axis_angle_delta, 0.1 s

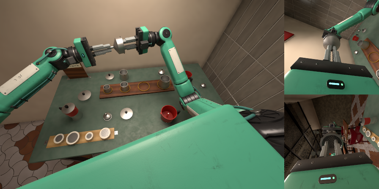R 598 -112 433, 0 100 1, 1 1 -100, 19. L 598 -45 432, 0 -100 0, -19 0 -98, 7. Base. Camera 124 -26 715, 53 -21 -82, -36 -93 0

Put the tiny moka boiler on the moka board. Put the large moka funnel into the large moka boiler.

right position: 0.0 0.0 0.0; rotation: 0.02 -0.69 -0.73 0.1; gripper: 4.9
left position: 0.0 0.0 0.0; gripper: 0.0
base: 0.0 0.0 0.0
